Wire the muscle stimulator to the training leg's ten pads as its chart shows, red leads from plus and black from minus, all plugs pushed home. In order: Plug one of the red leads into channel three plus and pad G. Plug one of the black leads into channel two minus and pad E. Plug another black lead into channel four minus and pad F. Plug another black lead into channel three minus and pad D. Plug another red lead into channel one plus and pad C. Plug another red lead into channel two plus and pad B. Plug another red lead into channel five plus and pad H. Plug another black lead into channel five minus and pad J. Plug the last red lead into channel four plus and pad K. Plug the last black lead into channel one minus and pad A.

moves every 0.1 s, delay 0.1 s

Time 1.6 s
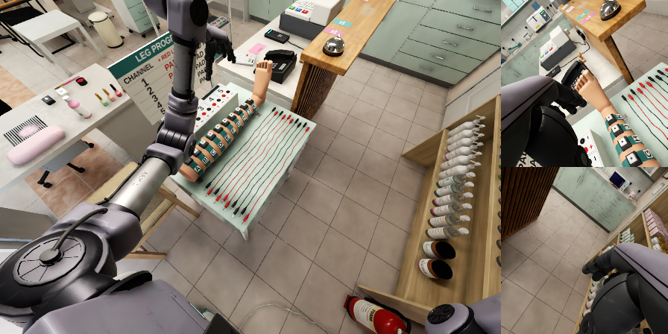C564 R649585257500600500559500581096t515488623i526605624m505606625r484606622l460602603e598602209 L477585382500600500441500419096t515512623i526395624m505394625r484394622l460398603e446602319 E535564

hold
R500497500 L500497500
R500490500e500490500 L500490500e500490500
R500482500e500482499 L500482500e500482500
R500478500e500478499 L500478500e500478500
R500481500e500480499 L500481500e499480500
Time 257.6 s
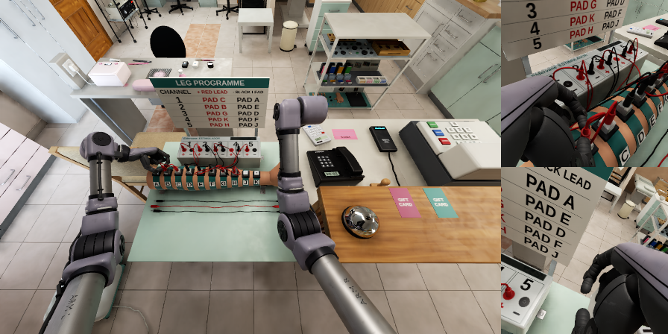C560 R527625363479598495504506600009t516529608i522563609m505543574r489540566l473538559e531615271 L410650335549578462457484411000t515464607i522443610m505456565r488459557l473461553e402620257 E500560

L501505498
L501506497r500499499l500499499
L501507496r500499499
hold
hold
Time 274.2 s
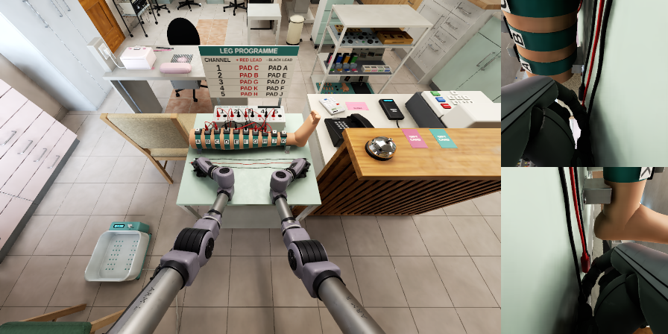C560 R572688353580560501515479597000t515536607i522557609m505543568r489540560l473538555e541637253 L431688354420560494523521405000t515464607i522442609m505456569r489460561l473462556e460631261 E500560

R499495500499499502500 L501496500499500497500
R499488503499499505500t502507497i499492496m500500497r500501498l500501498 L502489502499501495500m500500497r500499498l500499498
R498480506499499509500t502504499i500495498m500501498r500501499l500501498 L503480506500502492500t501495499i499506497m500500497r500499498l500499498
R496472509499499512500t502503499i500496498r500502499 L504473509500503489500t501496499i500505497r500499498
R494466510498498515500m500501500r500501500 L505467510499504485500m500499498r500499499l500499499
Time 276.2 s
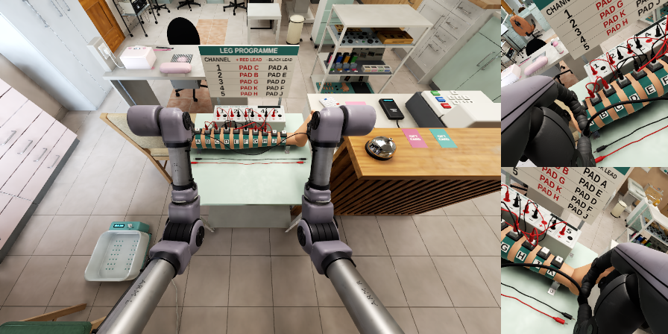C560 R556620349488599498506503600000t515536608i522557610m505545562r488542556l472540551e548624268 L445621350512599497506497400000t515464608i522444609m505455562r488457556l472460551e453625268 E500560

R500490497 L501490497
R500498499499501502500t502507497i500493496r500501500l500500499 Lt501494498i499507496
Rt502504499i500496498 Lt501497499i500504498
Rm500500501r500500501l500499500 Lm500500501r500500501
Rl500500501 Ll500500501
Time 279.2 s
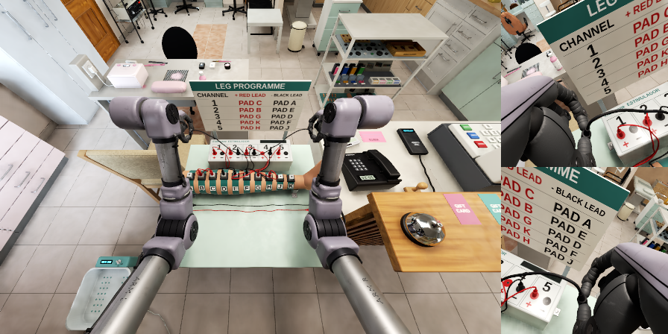C560 R554615348480598495504506600000t516535608i522557610m505545563r488543556l472540552e551623270 L445616347520598496505495400001t515465608i522444610m505455563r488457556l472460552e449623269 E500560

hold
hold
hold
hold
hold
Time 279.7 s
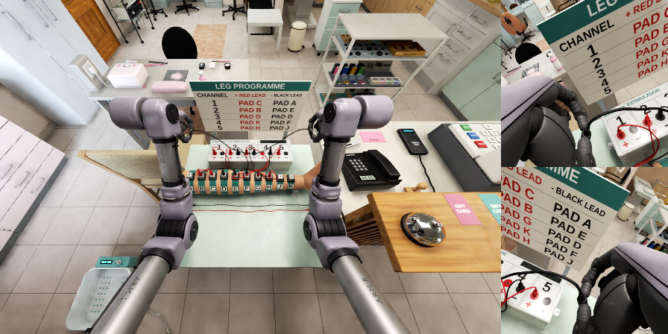C560 R554615348480598495504506600000t516535608i522557610m505545563r488543556l472540552e551623270 L445616347520598496505495400001t515465608i522444610m505455563r488457556l472460552e449623269 E500560

hold
hold
hold
hold
R498505503499497503500t500505498i499495497m500500501r500500501l500499501 L508502500499503497500t501496499i500506496m500501501r500501501l500501501
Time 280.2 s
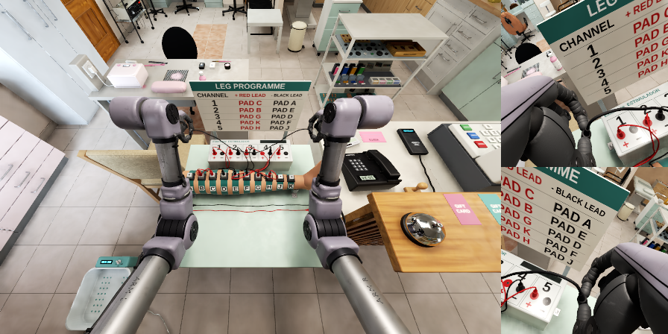C560 R554615348480598495504506600000t516535608i522557610m505545563r488543556l472540552e551623270 L445616347520598496505495400001t515465608i522444610m505455563r488457556l472460552e449623269 E500560

R496510507499494506500t501508497i500492496 L518505500498506495500t501493497i499508494l500501500
R494515510498492509500t501509496i499491495l500500499 L528508501496509492500t501492497i499509494
R493517512498490511500t502511495i499489493m500500499r500500499 L533510501495511490500t501491497m500499499r500499499l500500499
R492520513497488512500t502513494i499487492 L537511501495513488500t502490496i499510493l500499499
R491521514497487513500t503515492i499485490 L540512501495513488500t502488495i499512492
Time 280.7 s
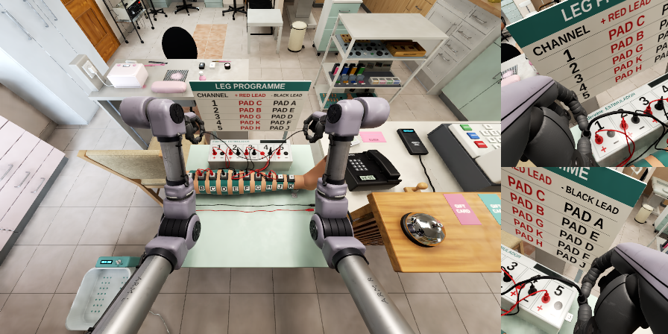C560 R551621351470595490492508599000t515536608i522556610m505545564r488543557l472540551e556623270 L456618347529595488492490401000t515465608i522444609m505456564r488458557l472461552e451623269 E500560

R490523515497487514500t504517491i499483489 L541512501494513488500t503486494i499514491
R490524515498487515500t505519490i499482487 L540512502494513487500t503484492i499516489
R489527516498487515500t505520489i499481486 L536511502495512488500t504482491i499517487
R489530516497487513500 L531509501496510490500t504481489i498519485
R491538515498490510500 L524507501497508492500
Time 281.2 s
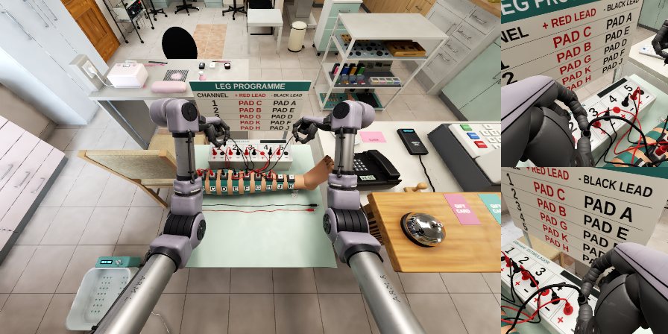C560 R546631358454585476468509594000t514536608i522557610m505545563r488543556l472540551e564618273 L475624347543586471469484406000t514464608i522444609m505455563r488457556l472460551e455621270 E500560

R493543512499494507500 L516505501498505495500
R495542507500497504500 L509503500499503497500t504482491i499518487r500500499
R497533504 Lt504487494i499514491m500500499l500500499
R499524501 Lt503492497i499510494
R500516500
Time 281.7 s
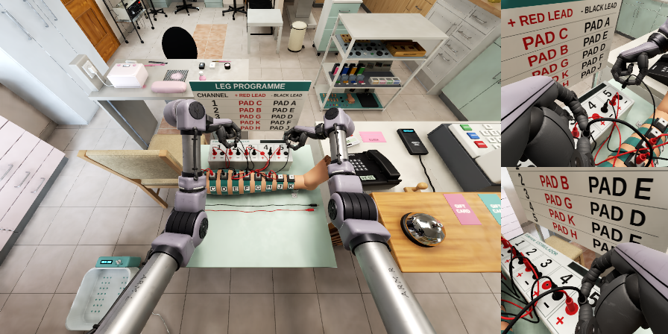C560 R541652363446577467455507589000t514536608i522557610m505545563r488543556l472540551e565607280 L485627347548580463457484411000t514464608i522444610m505455563r488457556l472460551e457619271 E500560

R500508500t506518490i499482487
Rt505513494i499486491m500501499r500501499l500501499
Rt504509496i499490494
hold
hold
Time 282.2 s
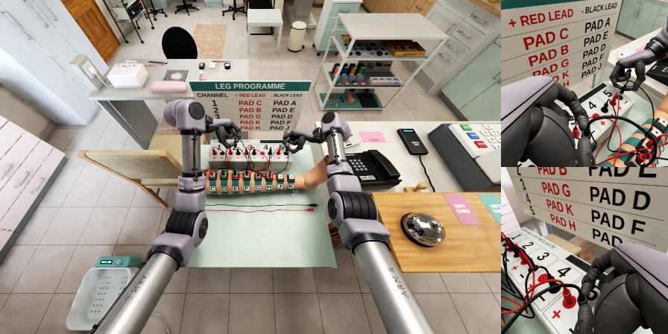C560 R541656363446577467455507589000t515536608i522556610m505546562r488543555l472541550e564607280 L485627347548580463457484411000t515465609i522444610m505455562r488457555l472460550e457619271 E500560

Rl500500501
hold
R500501501498500499500
R500502501497500498500
R500503502
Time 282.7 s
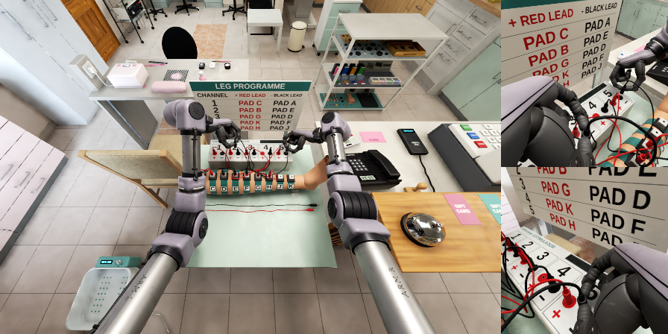C560 R541656363446578467455507589000t515536608i522556610m505546562r488544555l472541551e564606280 L485627347548580463457484411000t515465609i522444610m505455562r488457555l472460550e457619271 E500560

R500505500498500499500
R500504500
R500504500
R500505499
R500503500
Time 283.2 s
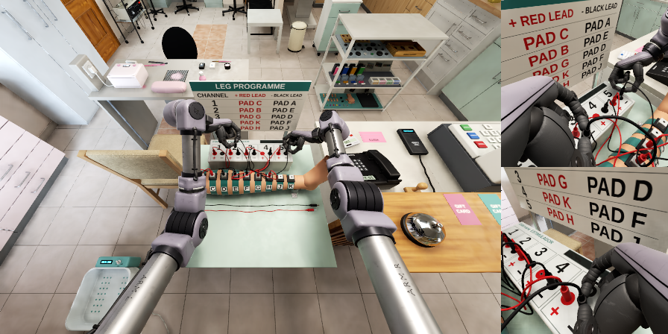C560 R541658363448577464455511589000t515536608i522556610m505546562r488544555l472541551e564599283 L485627347548580463457485411000t515465609i522444610m505455562r488457555l472460550e457620271 E500560

R500502500
Re500503498
hold
hold
Rt503512494i499488492
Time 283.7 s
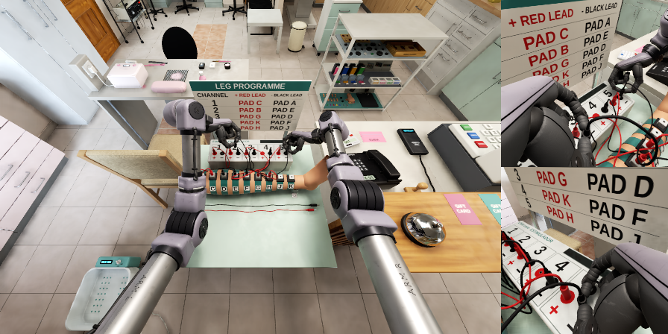C560 R541659363448577464456511589000t515536608i522556610m505546562r488544555l472541551e563598284 L485626347548580463457484411000t515465609i522444610m505455562r488457555l472460550e457619271 E500560

Rt502509496i499490494
R500503499e500493502
R499504499e500488503
R499505498t503510495i499489493e500496501
R499507497t503512494i499488492e500506498
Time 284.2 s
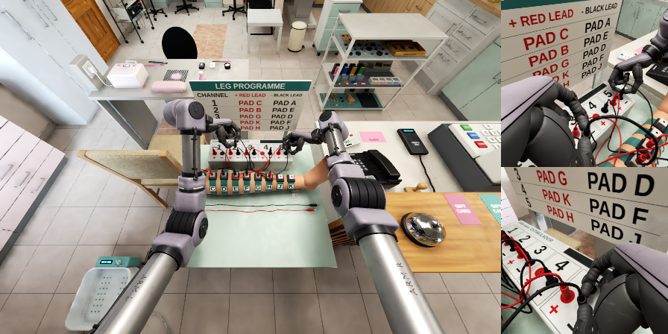C560 R541660363448577464455511589000t515536608i522556610m505546562r488544555l472541551e563596284 L485626347548580463457485411000t515465609i522444610m505455562r488457555l472460550e457619271 E500560

R500508497t503514493i499486491e500505497
R500507497t503516491i499484489e500499500
Rt503518490i499483488
Rt504520489i499481486
hold
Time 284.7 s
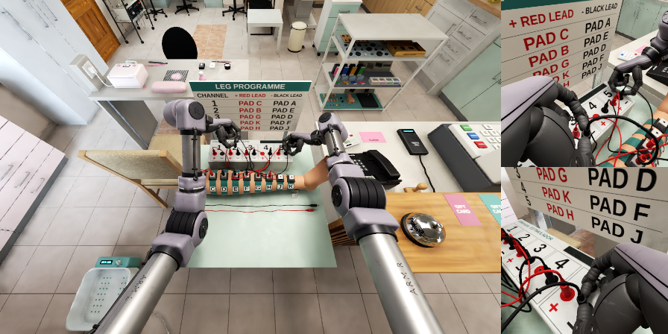C560 R541661363448577465456510589001t516535608i522556609m505546562r488544555l472541551e563596284 L485626347548580463457485411000t515465609i522444610m505455562r488457555l472460550e457620271 E500560

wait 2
R499506497 L500501499
R499507497 L500502499
R500509497 L500504499
R500510496 L500504499
R500511496 L500504499
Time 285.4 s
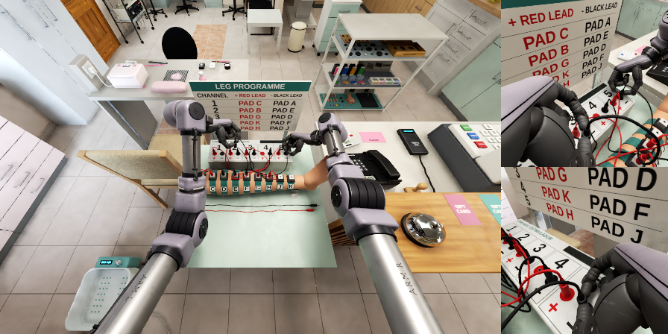C560 R541661363448578465456510589001t516535608i522556609m505546562r488544555l472541551e563597284 L485627347548580463457485411000t515465609i522444610m505455562r488457555l472460550e457620271 E500560

R499509496 L500503500
R499508497e500502500 L499504499e500503500
R499509496
hold
hold
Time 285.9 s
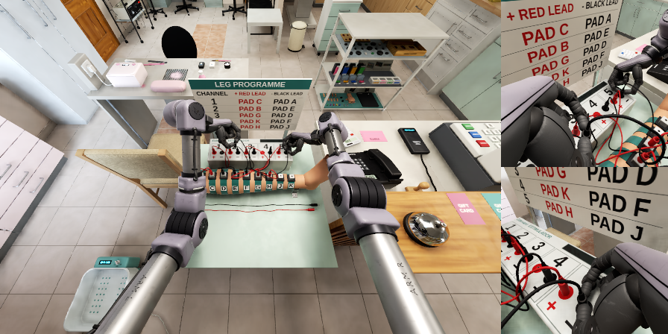C559 R542659366448578464455510589001t516535608i522556609m505546562r488544555l472541551e565594288 L486625350548580463458485411000t515465609i522444610m505455562r488457555l472460550e458618273 E500560

L500501499
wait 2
R499505497t501511495i499490494
R500503498t499500500i500499500e500505497 L500500501
R500502498t500499500i500501500e500505497 L500499509
R500501499e500503497 L500498518
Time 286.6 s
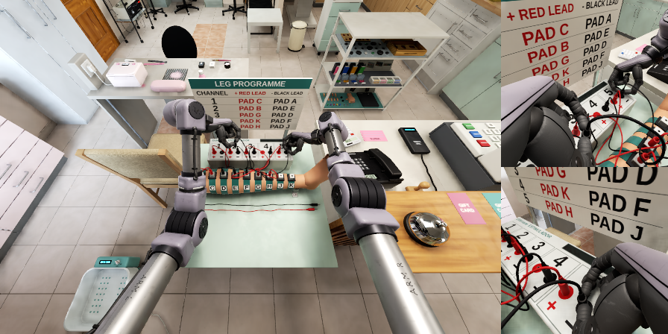C559 R542658366448578464455511589001t516535608i522557609m505546562r488544555l472541551e565594288 L486624350548580464458485411000t515465609i522444610m505455562r488457555l472460550e458617273 E500560

R500499500t500498500i500501500e500497499 L500498526
R500497501i500501500e500495500 L500498528t502489495i499512492l500500501
R500492502t500496500i500503500e500504498 L500497525t503487494i499514490
R500488502t500497500i500503500e500517492 L500498518t503485493i499515489
R500481500500501500500i500503500m500500501r500499501l500499501e500527489 L500500510t504483491i499517487
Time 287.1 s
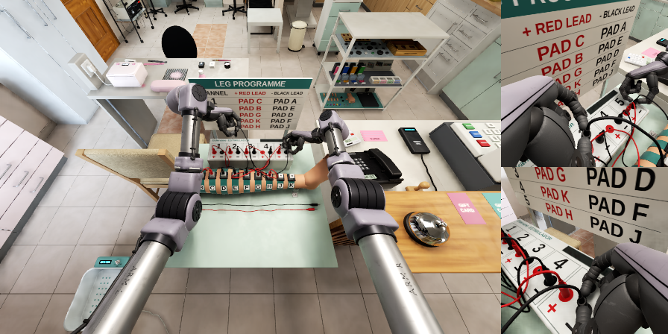C559 R542656367448577464455511588006t516532608i522560609m505546562r488544555l472541551e565595287 L486623363548579463457484411000t515464609i522444610m505455562r488457555l472460551e456605281 E500560

R498474499500502499500i500502500m500499505r500498504l500498504e499528488 Lt504481490i499518486
R494469499502505495500m500498507r500497506l501497505 L500500500t504486493i499515489
R489468499503508491500t500500501i500501500m500498507r500498508l501498506 Lt503491496i499511493l500500499
R487471498503511489500t500500501m500499507 Li499510493
R486474499503512489500r500500504l500500503
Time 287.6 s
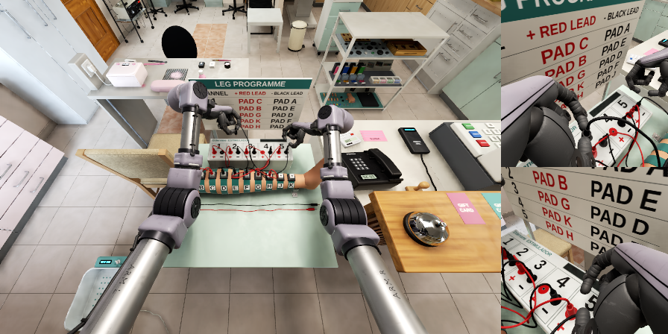C559 R540644367452582469462512592008t516530608i522563610m505544569r489541561l473538556e562611280 L486623365548580463458484411000t515464609i522444610m505455562r488457555l472460551e456602283 E500560

R486477499504512488500
R485477499504512487500m500500501
R485478499504513487500m500500501r500500501
R486478499504512488500
R487480499503511489500
